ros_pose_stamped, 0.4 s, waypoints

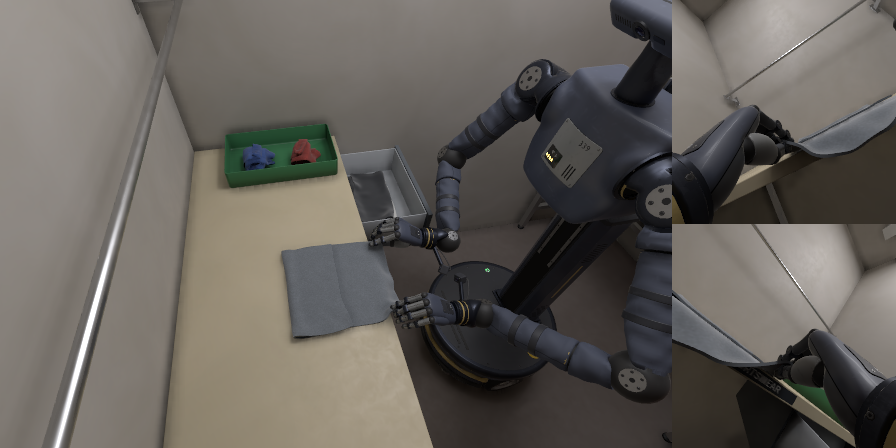R 549 -50 816, 88 -21 -42, 43 0 90, 0, tips 16 44 125, 23 55 127, 1 50 125, -12 47 122, -28 49 109. L 549 170 818, 90 -14 -41, -41 0 -91, 0, tips 15 -47 123, 23 -55 126, 4 -47 124, -12 -47 122, -28 -49 109. Base. Camera 784 537 1636, -13 -63 -76, -98 19 0
right_pose: {position: {x: 0.5494, y: -0.0501, z: 0.8165}, orientation: {x: 0.634, y: 0.557, z: 0.311, w: 0.437}}
right_gripper: {position: 0.0000}
right_thumb: {thumb_x: 0.0163, thumb_y: 0.0441, thumb_z: 0.1253}
right_index: {index_x: 0.0229, index_y: 0.0549, index_z: 0.1268}
right_middle: {middle_x: 0.0014, middle_y: 0.0502, middle_z: 0.1255}
right_ring: {ring_x: -0.0122, ring_y: 0.0471, ring_z: 0.1218}
right_little: {little_x: -0.0278, little_y: 0.0488, little_z: 0.1091}
left_pose: {position: {x: 0.5490, y: 0.1699, z: 0.8176}, orientation: {x: -0.566, y: 0.618, z: -0.425, w: 0.341}}
left_gripper: {position: 0.0000}
left_thumb: {thumb_x: 0.0149, thumb_y: -0.0471, thumb_z: 0.1234}
left_index: {index_x: 0.0231, index_y: -0.0548, index_z: 0.1264}
left_middle: {middle_x: 0.0036, middle_y: -0.0475, middle_z: 0.1236}
left_ring: {ring_x: -0.0122, ring_y: -0.0470, ring_z: 0.1218}
left_little: {little_x: -0.0279, little_y: -0.0487, little_z: 0.1095}
base: {forward: 0.0000, left: 0.0000, turn_left: 0.000}

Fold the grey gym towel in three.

right_pose: {position: {x: 0.5484, y: -0.0500, z: 0.8170}, orientation: {x: 0.634, y: 0.557, z: 0.311, w: 0.437}}
right_thumb: {thumb_x: 0.0202, thumb_y: 0.0845, thumb_z: 0.1040}
right_index: {index_x: 0.0185, index_y: 0.0308, index_z: 0.1157}
right_middle: {middle_x: 0.0044, middle_y: 0.0399, middle_z: 0.1197}
right_ring: {ring_x: -0.0122, ring_y: 0.0476, ring_z: 0.1218}
right_little: {little_x: -0.0272, little_y: 0.0493, little_z: 0.1091}
left_pose: {position: {x: 0.5471, y: 0.1699, z: 0.8185}, orientation: {x: -0.566, y: 0.618, z: -0.426, w: 0.342}}
left_thumb: {thumb_x: 0.0202, thumb_y: -0.0799, thumb_z: 0.1045}
left_index: {index_x: 0.0187, index_y: -0.0316, index_z: 0.1154}
left_middle: {middle_x: 0.0044, middle_y: -0.0410, middle_z: 0.1206}
left_ring: {ring_x: -0.0122, ring_y: -0.0477, ring_z: 0.1217}
left_little: {little_x: -0.0278, little_y: -0.0495, little_z: 0.1095}
base: {forward: -0.0002, left: 0.0000, turn_left: 0.000}
